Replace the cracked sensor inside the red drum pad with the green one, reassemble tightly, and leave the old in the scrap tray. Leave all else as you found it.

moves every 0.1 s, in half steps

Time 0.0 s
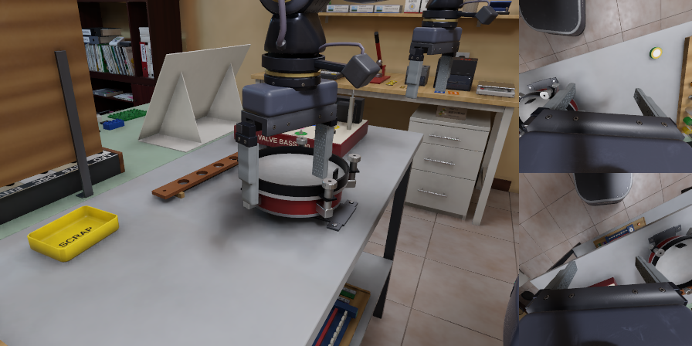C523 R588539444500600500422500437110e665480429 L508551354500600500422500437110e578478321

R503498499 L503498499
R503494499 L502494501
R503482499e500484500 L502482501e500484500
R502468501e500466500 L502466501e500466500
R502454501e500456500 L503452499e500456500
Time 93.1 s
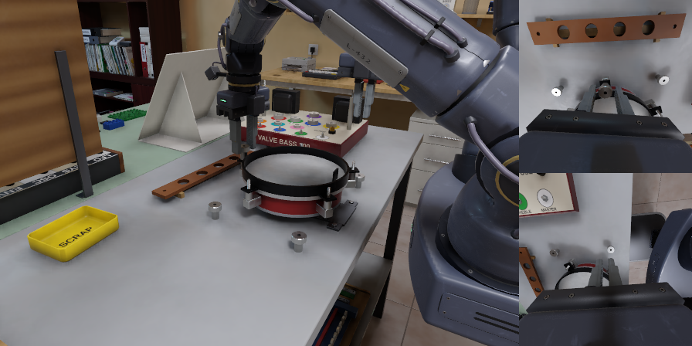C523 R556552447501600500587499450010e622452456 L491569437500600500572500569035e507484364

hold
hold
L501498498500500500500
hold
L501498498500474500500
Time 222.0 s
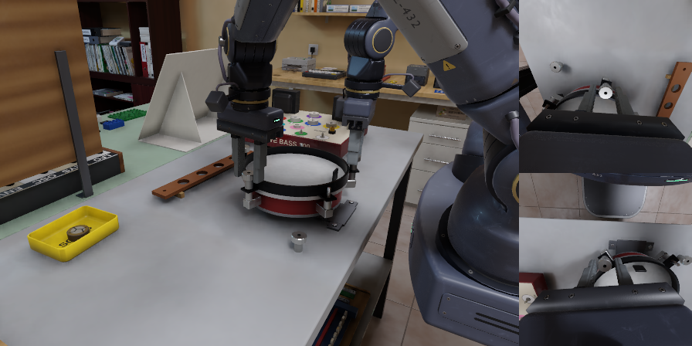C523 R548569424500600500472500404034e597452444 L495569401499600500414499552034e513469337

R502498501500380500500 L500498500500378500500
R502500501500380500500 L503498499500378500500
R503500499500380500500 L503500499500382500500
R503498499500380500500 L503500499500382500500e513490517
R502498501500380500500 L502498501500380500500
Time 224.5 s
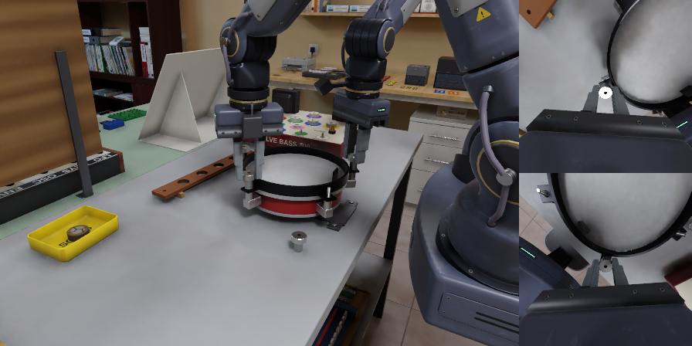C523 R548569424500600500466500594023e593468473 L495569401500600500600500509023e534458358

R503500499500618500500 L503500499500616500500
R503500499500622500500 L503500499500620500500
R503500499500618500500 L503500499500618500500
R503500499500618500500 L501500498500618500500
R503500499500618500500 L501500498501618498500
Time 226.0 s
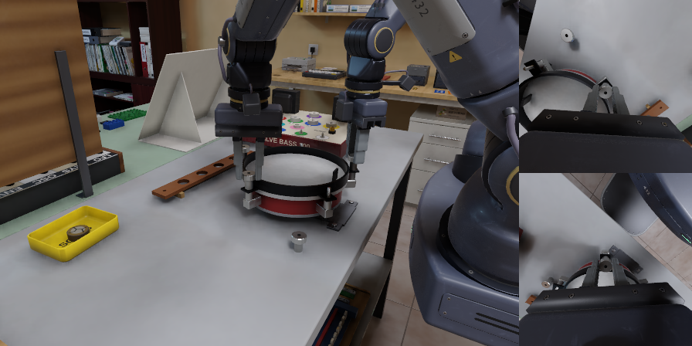C523 R549569424500600500511500401023e597454448 L495569401500600500401500515023e516467339

R499500497500620500500 L503500499500620500500e473522480
R499500497500618500500 L503500499500618500500
R498500499500620500500 L503500499500620500500
R498500499500618500500 L503500499500618500500
R498500499500620500500 L503500499500620500500
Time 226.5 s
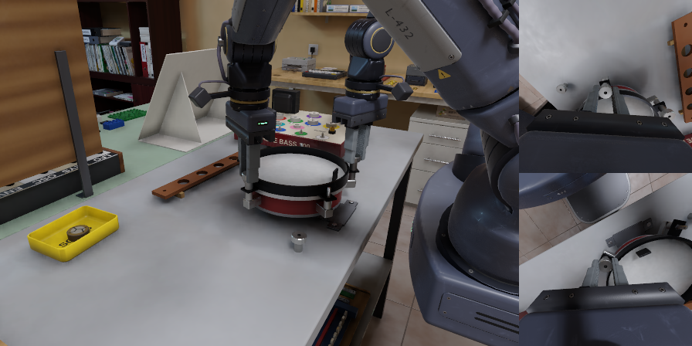C523 R548569424500600499415500447023e597451440 L495569401500600500470500595023e510472334

R498500499500618500500 L503500499500618500500
R500500500500618500500 L503500499500618500500
R500500500502620501500 L503500499500622500500e476532483
R500500500502618501500 L503500499500618500500
R500500500500620500500 L503500499500618500500
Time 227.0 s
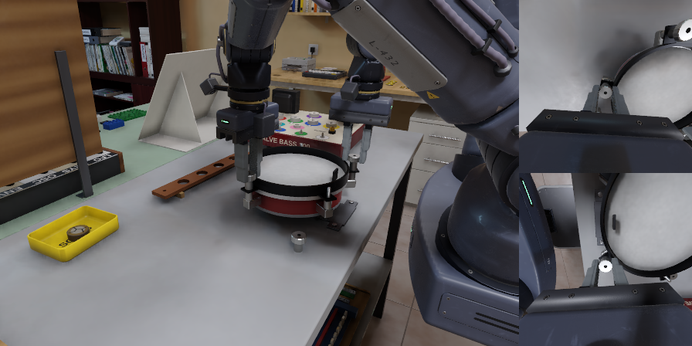C523 R548569424499600500415500553023e597449430 L495569401500600501572500569023e504479329

R502500501500610500500e497498465 L503500499500610500500
R502500501500570500500 L503500499500570500500
L503500499500524500500
hold
hold
R502498501500502500511 L503500499500500500511
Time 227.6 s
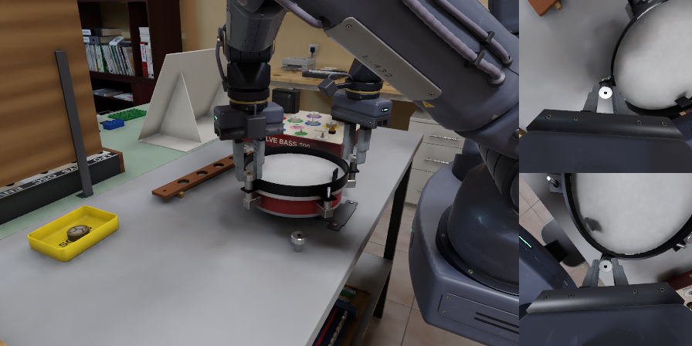C523 R548569424499600500444500583023e597449425 L495569401500600501594500533023e502483328

hold
hold
hold
hold
hold
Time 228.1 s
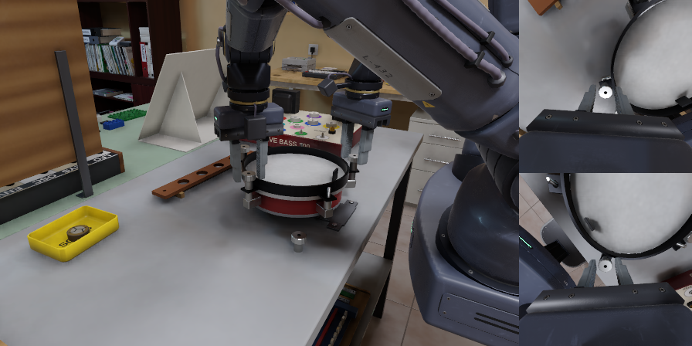C523 R548569424499600500444500583034e597449425 L495569401500600500594500533034e502483328

R503500499502492501500 L502498501500492500500
R503500499500456500500 L502498501500456500500
R503500499500418500500 L502498501500418500500
R502498501500400500500 L502498501500402500500e513482511
R502498501500404500480 L502498501499404502480
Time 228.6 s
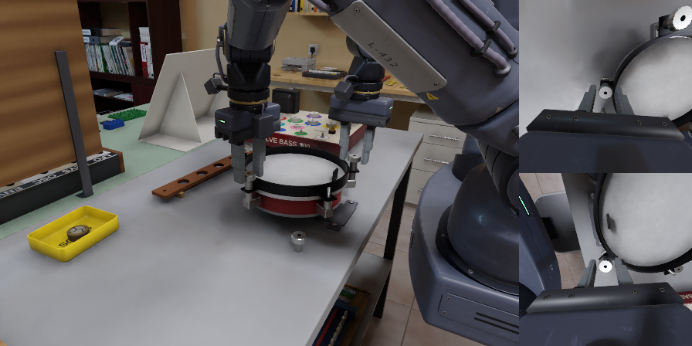C523 R548569424500600500411500545034e597449430 L495569401500600501567499575034e504479329

R502500501500438500500 L501498498499438502500
L502498501500478500500
hold
hold
hold
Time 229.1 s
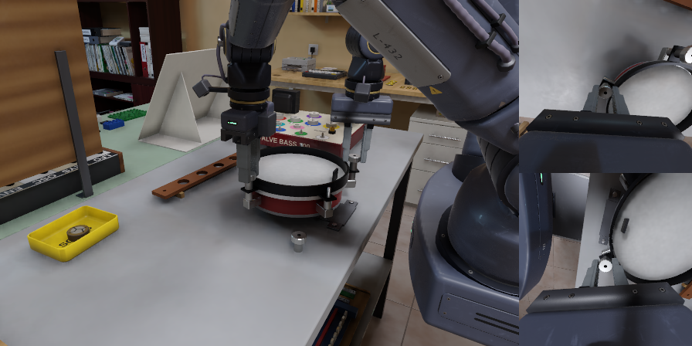C523 R548569424500600500402500519023e597450433 L495569401500600500543500590024e506477331

R500498500500508500500 L503500499500508500500
R500498500500544500500 L503500499500544500500
R500498500500584500500 L503500499500584500500
R500498500500602500500 L503500499500602500500
R500498500502600501500 L503500499500602500500e479530487
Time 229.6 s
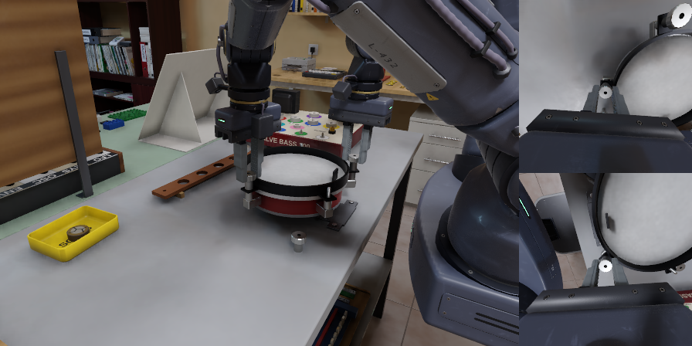C523 R548569424500600500423500564023e597449428 L495569401500600500581500559024e504480329

R500498500502566501500 L500500500500566500500
hold
hold
hold
R502498501499504502510 L502500501500504500510
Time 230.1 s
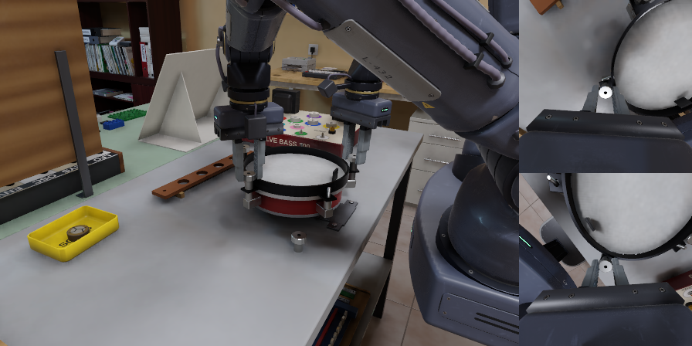C523 R548569424500600500443500582025e597449424 L495569401500600500594500534025e502483328

hold
hold
hold
hold
hold
R502488501500496500500 L503486499500494500500
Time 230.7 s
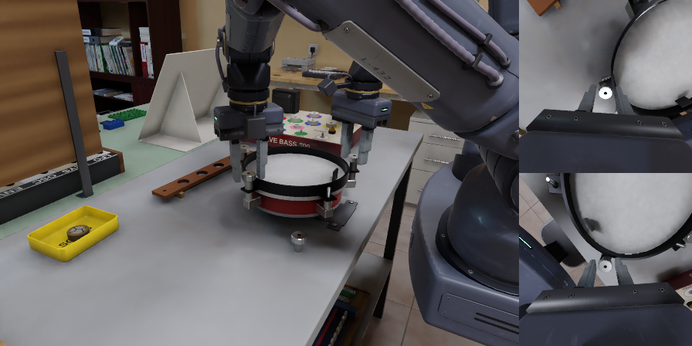C523 R548569424499600500444500583035e597449425 L495569401500600500595500533035e502483328

R501470503500488500500 L503468497500484500500
R490462516500462500506 L511462491502458501505
R472472539500426500500 L524472479500422500500
R458484555500402500500 L532484469500398500500
R453492562500390500500 L536492464500386500500
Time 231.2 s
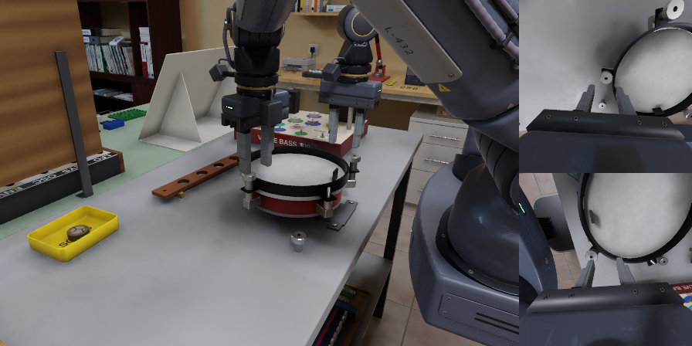C523 R542562432500600499411500546041e599449433 L499563397500600501564499576040e509474325

R454498560500390500500 L536496462500386500500
R454500560500390500500 L536496462498386499500
R453500562499388502500 L536498462498386499500
R453500562499388502500 L538500462500384500500
R454498560502390501500 L536506464500386500500e539474490
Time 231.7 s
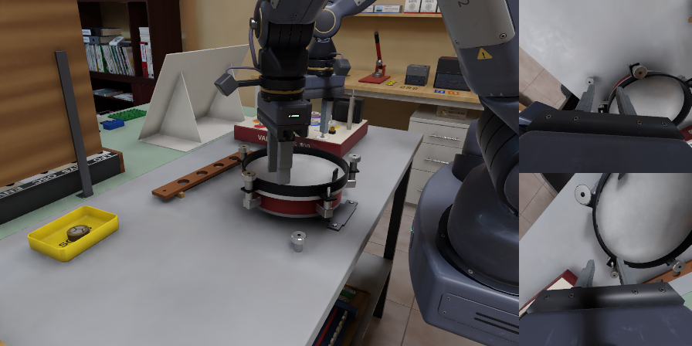C523 R529562449500600499415499447041e591455447 L508562386499600500463499593040e524462322

R454500560502390501500 L533514465500388500500
R455508559500390500500 L529524470500386500500
R458524555500390500500 L525532475500384500500
R466542545499388502500 L519540481498384499500
R477560530499388502500 L513546487498386499500
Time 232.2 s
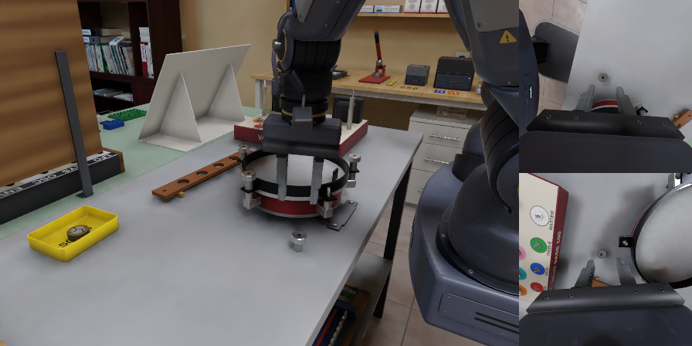C523 R517568464501600499502499400041e582466460 L515570379499600499401500512040e529458323

R488562517500402500500 L509546492500394500500
R496554507502420501500 L506542496502400501500
R502536501501444503500 L503532497500420500500
R503520497499466502500 L503520499500448500500
R503510499500482500500 L502512501500472500500
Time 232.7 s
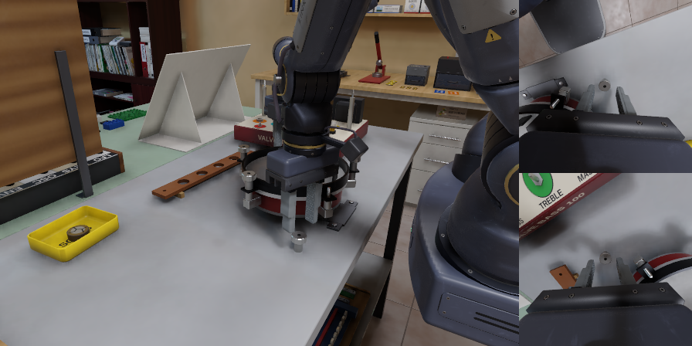C523 R516580466501600500563499422041e578473467 L516580378500600499422500438040e526459332

R500506500500492500500 L503506499500486500500
R500502500500496500500
L500498500500498500500
R503498499 L500498500
hold
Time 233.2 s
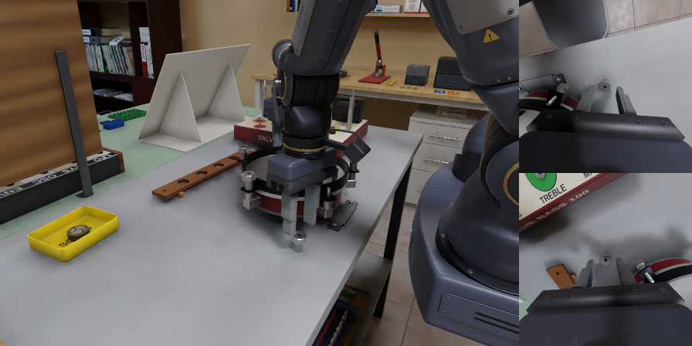C523 R515581466501600500566499425041e577474467 L516581378501600499426500432040e525459333

L503500499
R503506499 L503508499
R503522499 L502524501
R503532499 L501530503e475518519
R503526499 L499526502
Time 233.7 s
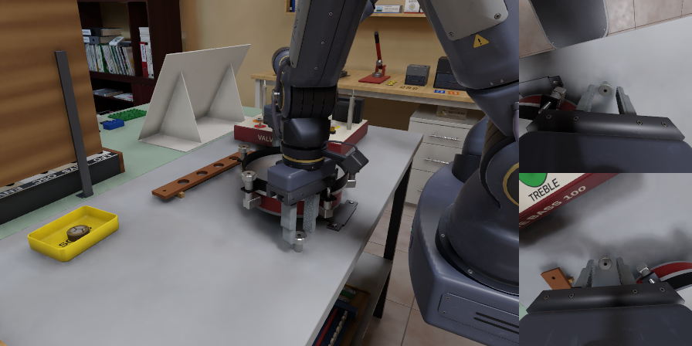C523 R516586466501600500566499425041e575476468 L516586378501600499426500432040e522461335

R503514499500500500474 L500516500502500501475
hold
hold
R502500501
hold
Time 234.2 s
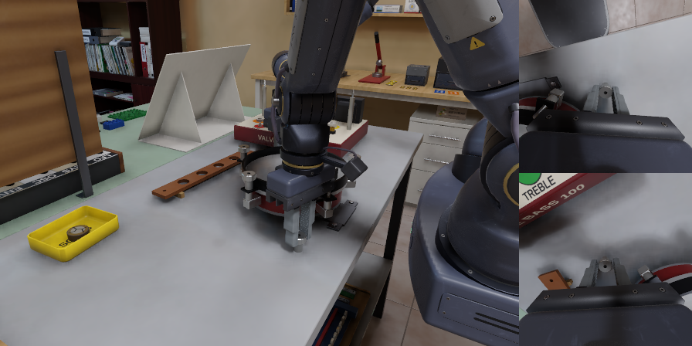C523 R516587466501600500566499425024e575477468 L516587378500600500426500432024e521463336

hold
hold
hold
R501488498500492500500 L503490499500494500500
R501470498500478500500 L503472499500484500500
R503454499499452502500 L502454501499460502500
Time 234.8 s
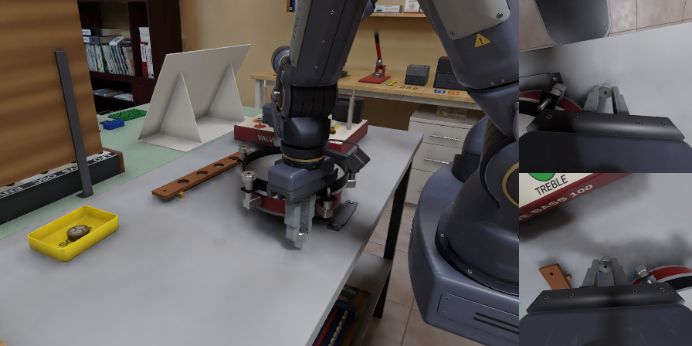C523 R515583466501600500575499433023e576476468 L516583378500600500433500426024e523461335

R502446501499420502500 L502442501499428502500
R502444501500398500500 L502436501500406500500
R501442498500390500500 L504434501501400498500
R504444495500390500500 L508438507501402498500
R507446492500392500500 L514442513500402500500
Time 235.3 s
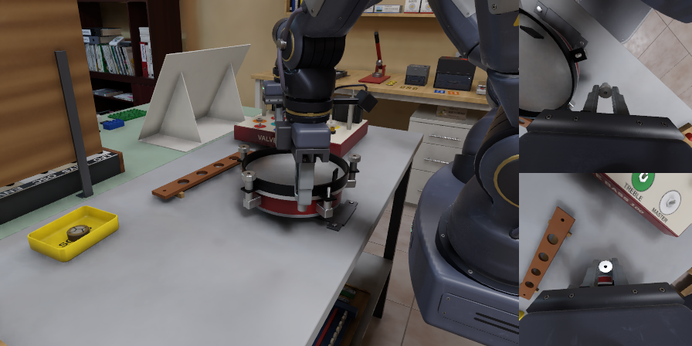C523 R516568465501600500597499523023e584473472 L517566380501600500514500401024e537453328

R510450482500390500500 L524452523498400499500
R516456472500390500500 L535466533500398500500
R523470463500392500500e525500515 L541480541500400500500
R527484457500388500500 L544492545500400500500
R526500456500398500500 L538504538500412500500
